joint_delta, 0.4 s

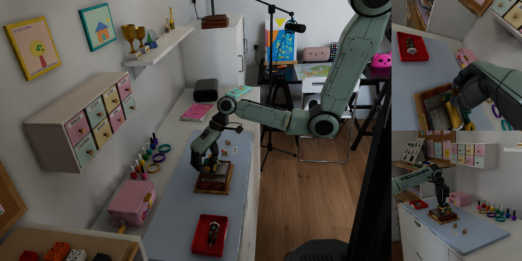R joints 16 6 98 25 -77 -44, 586 -41 962, 0 0 -100, 88 47 0, 16, tips 19 38 148, 31 73 150, 8 74 149, -13 49 77. Torso joints 831. Camera 500 873 1658, 11 -86 -49, -99 -5 -12

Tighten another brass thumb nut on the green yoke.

R431451559309585836484t504526490i498486495m499487494r500501495
